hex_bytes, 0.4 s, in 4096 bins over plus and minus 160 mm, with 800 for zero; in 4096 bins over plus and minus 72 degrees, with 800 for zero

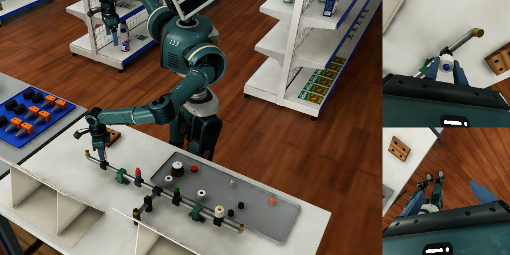R -381 901 1747, 0 100 0, -44 0 90, 110. L -371 1174 1205, 0 100 0, -10 0 99, 32. Base. Camera 2127, 1 65 76, 100 -1 0

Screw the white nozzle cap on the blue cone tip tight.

8008008008008008000008057F68047FD8038D890E800800800
